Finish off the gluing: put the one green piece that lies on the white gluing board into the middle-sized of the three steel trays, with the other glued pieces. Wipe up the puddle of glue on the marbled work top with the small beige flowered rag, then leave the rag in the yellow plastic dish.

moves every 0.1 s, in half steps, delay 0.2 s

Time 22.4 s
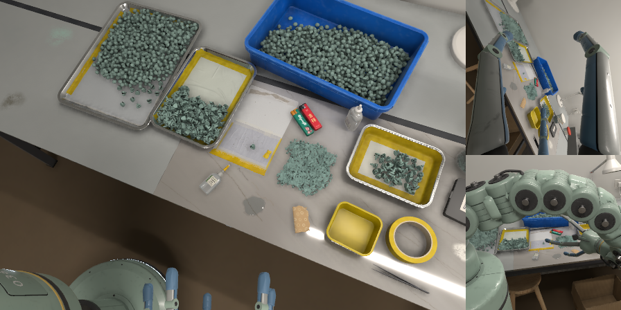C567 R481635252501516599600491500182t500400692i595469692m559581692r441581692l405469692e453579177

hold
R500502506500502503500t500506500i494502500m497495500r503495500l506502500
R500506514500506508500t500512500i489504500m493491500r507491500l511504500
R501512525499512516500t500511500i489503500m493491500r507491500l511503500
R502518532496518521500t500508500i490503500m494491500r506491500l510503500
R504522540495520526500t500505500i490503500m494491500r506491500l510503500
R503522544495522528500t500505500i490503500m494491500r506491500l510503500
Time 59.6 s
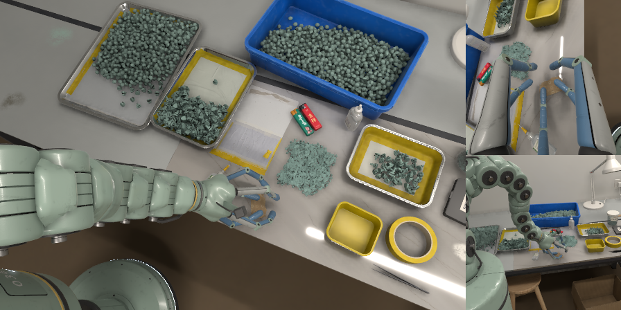C567 R503695299567573510428568489050t500469691i530490691m518525691r481526691l471490692e444587277

R487502499
R487504499
R489504500
R490502502m501502500
R490502505
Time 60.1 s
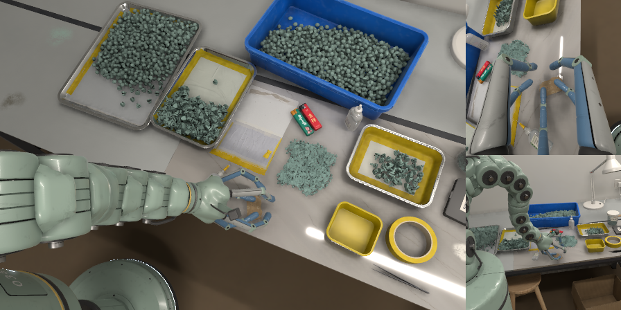C567 R500695299567573510428568488049t500469691i530490691m518525692r482525692l471490692e443587276

R493502504
R493502504
R496502504
R499502507
R502502507
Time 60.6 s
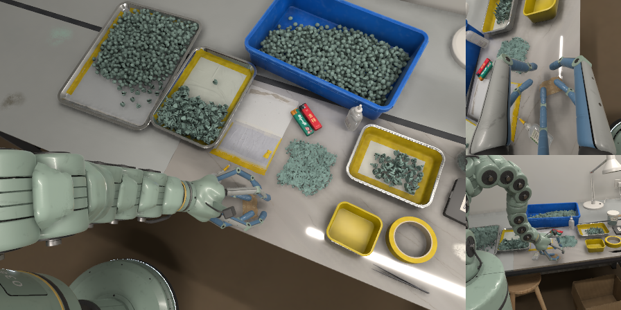C567 R498695300567573510428568488050t500469691i530490691m518525691r482525692l471490692e442587277

R504502507r497504500
R507502504
R510502504
R511502505
R513502504r498503501
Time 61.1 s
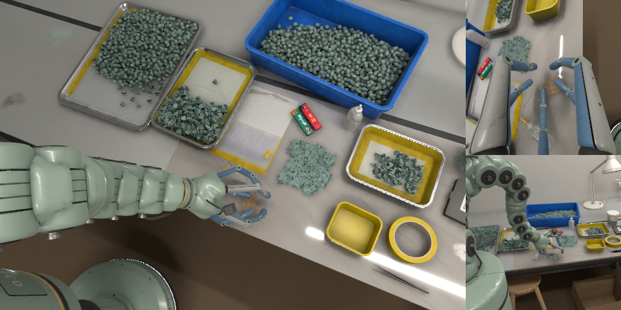C567 R499695301567573510428568488051t500469691i530490691m518525691r481526691l471490692e442587278

R511502503
R510502501m501502501
R510502501r499502502
R511502500
R511502497
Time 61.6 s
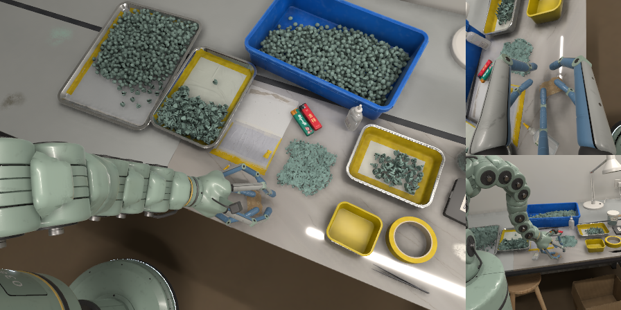C567 R502695302567573510428568488050t500469691i530490691m519526691r481526691l471490692e443587279

R511502494
R511502494
R508502494
R505502494
R503502494
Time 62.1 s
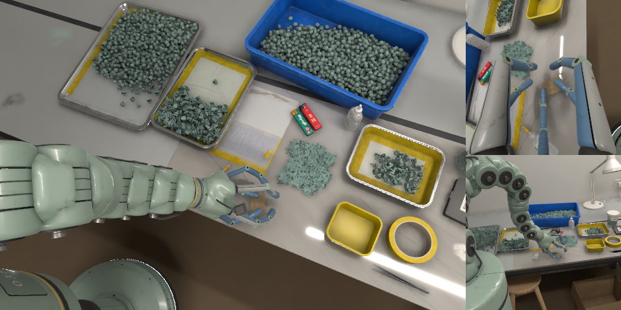C567 R504695301567574511427568488050t500469691i530490691m518525691r482525692l471490692e444587278

R500502494
R498502493
R496502493
R493502496r498503500
R489502497
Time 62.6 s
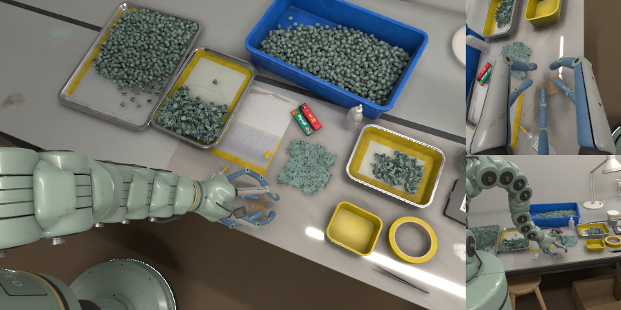C567 R503695299567573510428568489050t500469691i530490691m518525692r482525692l471490692e444587276

R487502499
R487502499
R489502500
R490502502
R492502503
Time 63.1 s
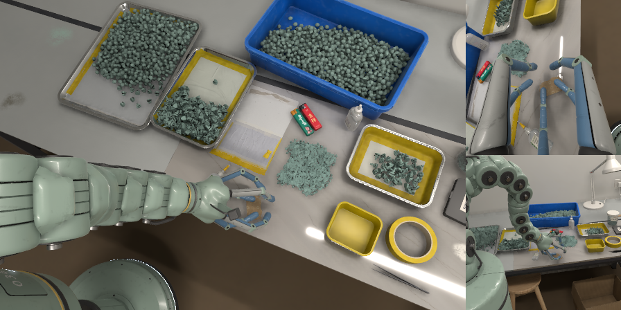C567 R500695299567573510428568488050t500469691i530490691m518525692r482525691l471490692e443587275

R493502504r498503501
R496502504
R497502506
R499502504
hold
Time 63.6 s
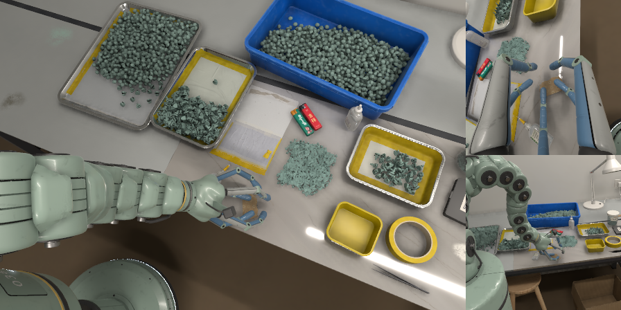C567 R498695300567573510428568488050t500469691i530490691m518525692r482525691l471490692e442587276

hold
R502502504
R503502506
R506502505
R509502505
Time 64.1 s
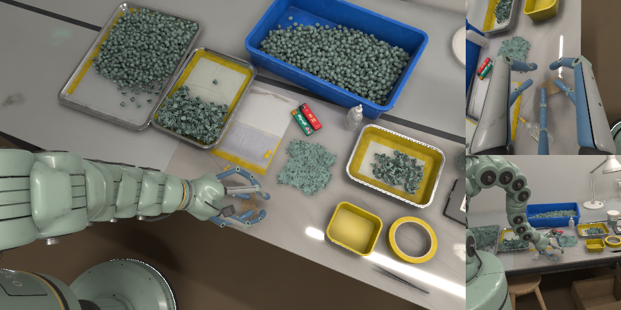C567 R498695301567573510427568488050t500469691i530490691m518525692r482525691l471490692e442587277

R511502505
R511502505
R511502503
R511502503r498503502
R513502501
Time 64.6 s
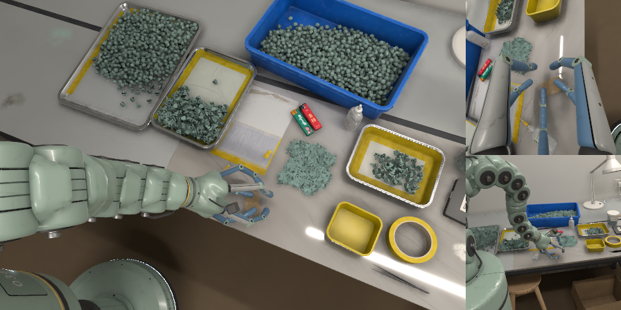C567 R501695302567573510428568488050t500469691i530490691m518525692r481526691l471490692e442587279

R511502500
R513502498r498503501
R514502497
R513502495
R508502494
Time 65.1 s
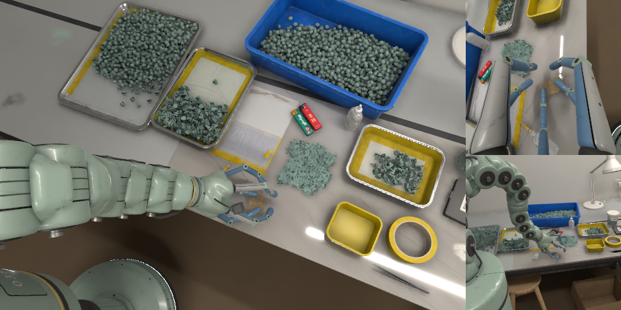C567 R503695301567574510427568488050t500469691i530490691m518525692r482525692l471490692e443587278

R507502493
R505502494
R503502494r497504500
R500502494
R497502492
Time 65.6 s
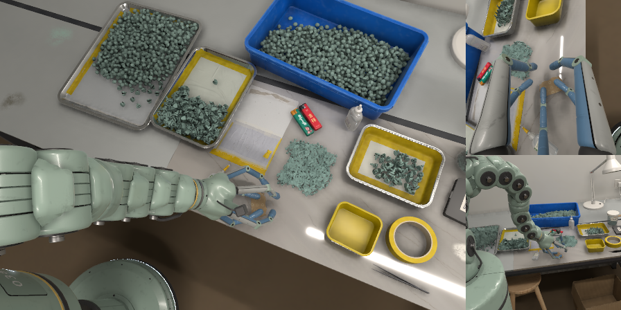C567 R504695300567574511427568488049t500469691i530490691m518525691r482525692l471490692e443587277

R494502495m502503500e503500500
R493502496
R489502497r498503501
R487502499
R489502500
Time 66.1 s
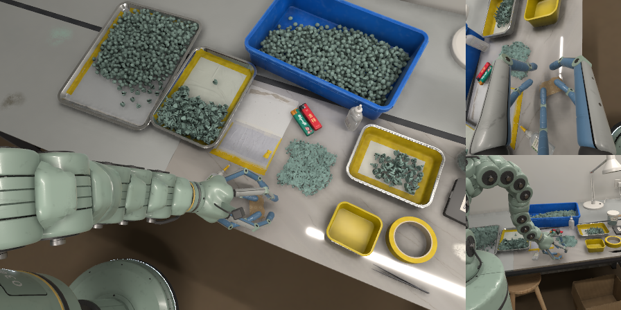C567 R501695299567573510428568488051t500469691i530490691m519526691r481526691l471490692e444587276

R489502500
R490502502
R492502503
R493502504m501501501r498503502
R495502506
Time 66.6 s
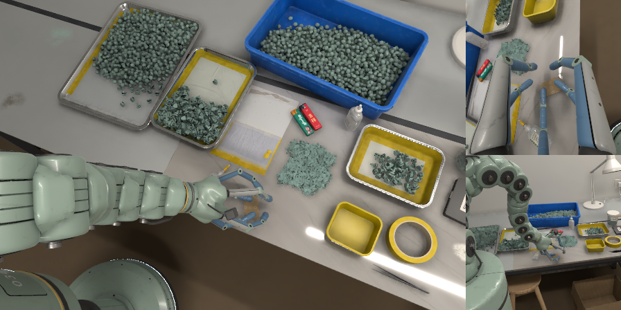C567 R499695299567573510428568488050t500469691i530490691m519526691r482525691l471490692e443587276

R499502507
R502502507
R503502506m501502501
R506502505r497504501
R509502505
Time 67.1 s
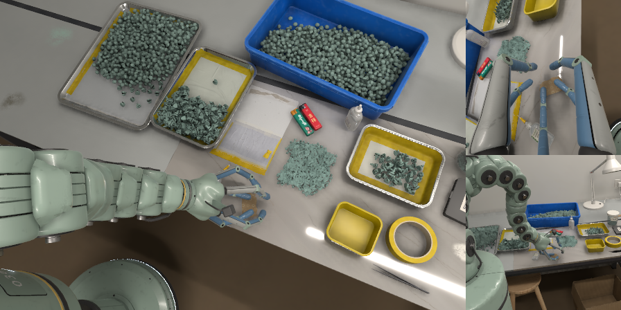C567 R498695301567573510427568488049t500469691i530490691m518525691r482525692l471490692e442587277

R511502505
R513502504
R511502503
R510502501
R511504500r498503500
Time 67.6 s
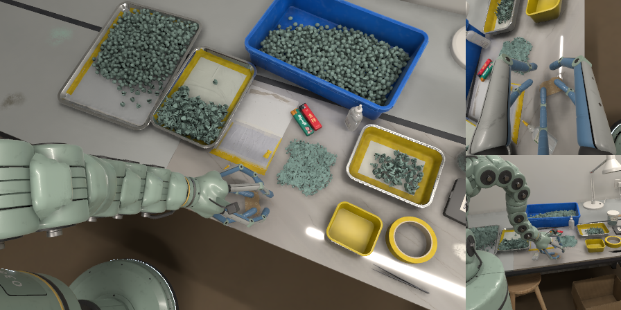C567 R501695302567573510428568488050t500469691i530490691m519526692r481526692l471490692e442587279

R511504500
R510502498
R508502497
R507502496
R505502494
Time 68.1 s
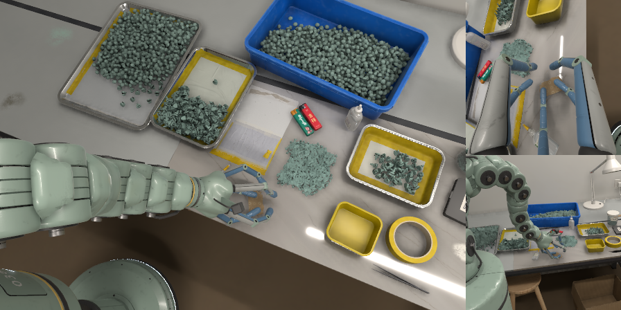C567 R502695301567574510427568488050t500469691i530490691m518525692r481526691l471490692e443587279

hold
R501502496
R498502496
R498502496
R497502497r498503502
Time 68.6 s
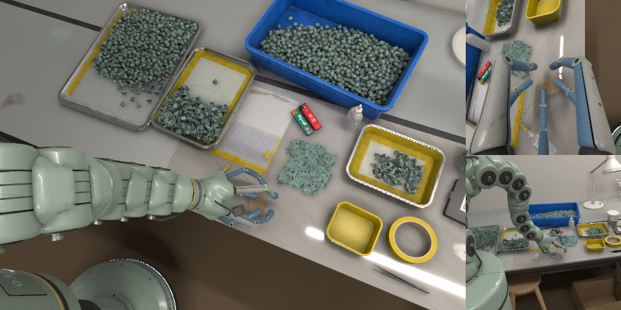C567 R503695300567573510428568489050t500469691i530490691m518525692r481526691l471490692e443587277

R496502499
R494502500m502503500
R494502500
R494502500
R494504503
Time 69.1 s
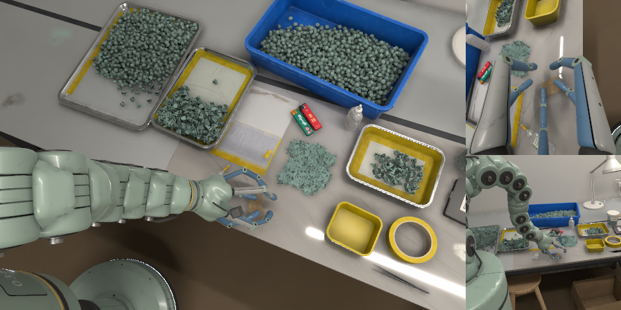C567 R502695300567573510428568489050t500469691i530490691m519526691r482525692l471490692e443587277

hold
Rr498503500
R497502503
hold
R500502503m501501501
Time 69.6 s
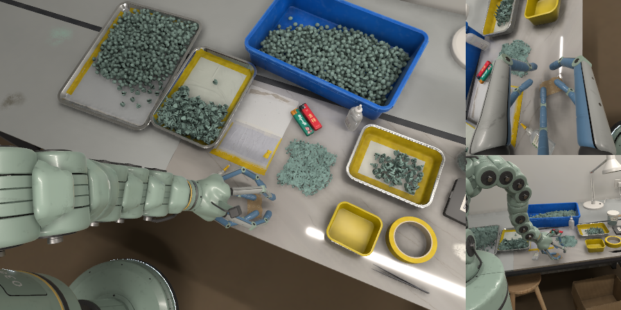C567 R501695300567573510428568488050t500469691i530490691m519526691r482525691l471490692e443587277

hold
hold
R500504503500500503500t500502500i498501500m499499500r500500501l503501499
R499506501500500506500t500504499i495502499m497496499r503496499l506502498
R499508501499500507500t500513497i483506495m489485495r510486495l518506495
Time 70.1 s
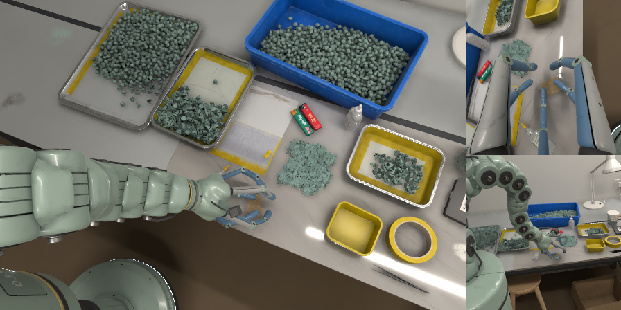C567 R501695300566574510427567489047t500470691i529491691m518524691r482524691l472491691e443587277

R499508501499500507500t500503500i497501500m498498500r502498500l502501500
R499504501500500506500t500502501i499500502m499499502r500500502l500500502
R500502500500500506500t500500502i501500503m501501503r499501503l498499503
R499504499499500507500t500503501m499498501r501499501
R500506500499500507500t500504500i495502500m498497501r502497501l504501500
